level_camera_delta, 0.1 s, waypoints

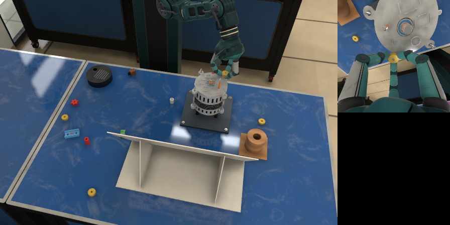R 201 806 837, 0 100 0, -46 0 89, 21, tips 0 -20 151, 16 9 151, -16 9 152. Base. Camera 981, -1 78 63, 100 1 0

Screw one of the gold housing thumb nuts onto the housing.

R500500500500581500485t500505498i491495496m509495496 B500500500
